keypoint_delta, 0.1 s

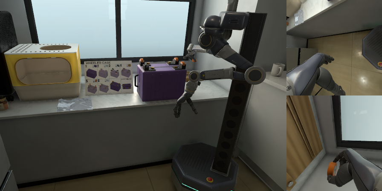R 559 510 2092, 65 71 28, -39 0 92, 28, tips 15 17 124, 15 74 125, 6 45 63, -10 42 56, -22 42 51. L 284 589 1050, 25 86 -44, 80 -44 -41, 96, tips 15 12 123, 21 -106 124, 4 -106 125, -13 -107 122, -28 -104 102. Base. Camera 1392, 1 41 91, 100 -3 0

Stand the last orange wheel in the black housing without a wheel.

R500490499493500515505500486t501518497i502482496m500500500r500499501l501500500 L500491500500499500500499500 B500500500
